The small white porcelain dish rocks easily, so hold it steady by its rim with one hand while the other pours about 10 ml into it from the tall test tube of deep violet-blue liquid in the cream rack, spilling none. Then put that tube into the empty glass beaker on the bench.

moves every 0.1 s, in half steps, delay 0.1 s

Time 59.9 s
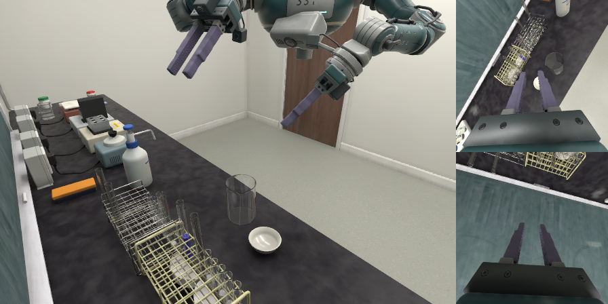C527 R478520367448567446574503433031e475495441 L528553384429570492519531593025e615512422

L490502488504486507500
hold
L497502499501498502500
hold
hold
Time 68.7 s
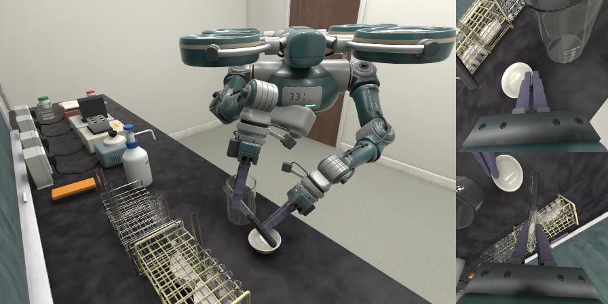C527 R502592363478594474494472404016e499555428 L518625381427568488512529595004e605579423

R532534496499524475500
R532534496497526476500
R534534496497526476500
R534532496499526475500
R534534496499526475500
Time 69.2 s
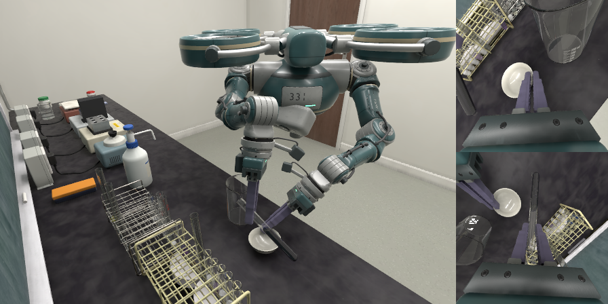C527 R510601362492597476466475409016e503558428 L518625381427568488512529595004e605579423

R534534494499526475500
R534534494497526476500
R534532494497526476500
R534532496499524475500
R534532494499524475500
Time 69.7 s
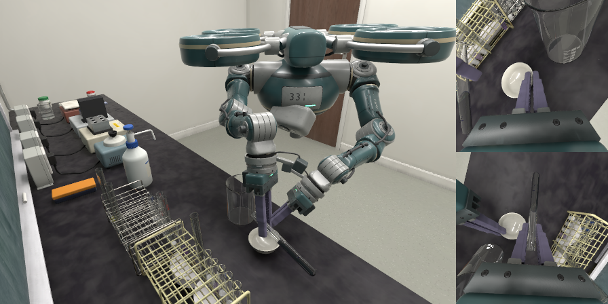C527 R519609360507596475442484420016e505563429 L518625381427568488512529595004e605579423

R534532494499526475500
R534532494499526475500
R530528495497524478500
R527526494498522480500
R522520495497516484500
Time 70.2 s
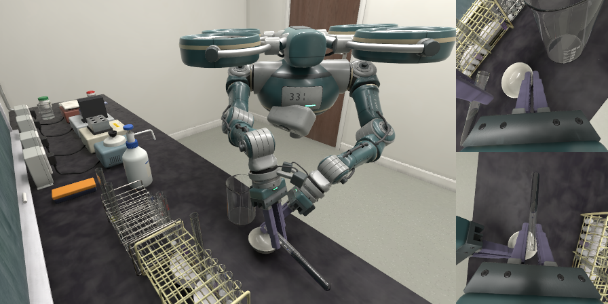C527 R527617359521593470424496435016e506569431 L518625381427568488512529595004e605579423

R514514498499510490500
R506506498
R502502499
hold
hold
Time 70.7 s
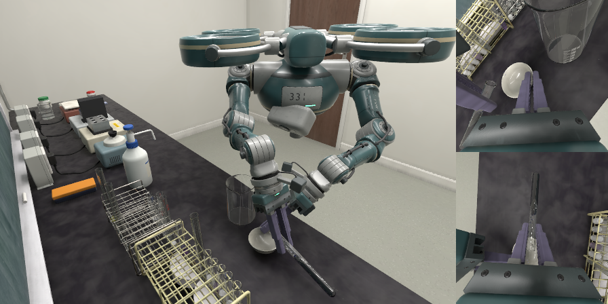C527 R529619359524592469421500439016e506571432 L518625381427568488512529595004e605579423

hold
hold
hold
hold
hold
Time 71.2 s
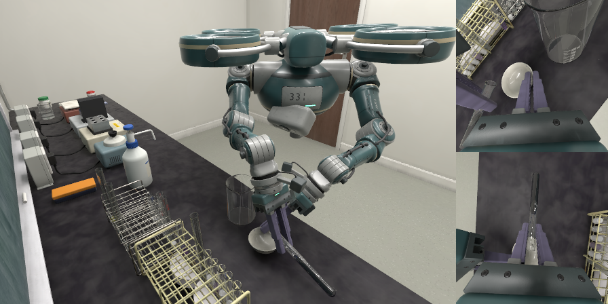C527 R529619359524592469421500439016e506571432 L518625381427568488512529595004e605579423

hold
hold
hold
hold
hold
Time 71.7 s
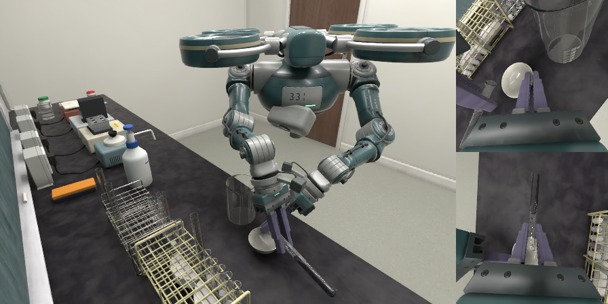C527 R529619359524592469421500439016e506571432 L518625381427568488512529595004e605579423

hold
hold
hold
hold
hold
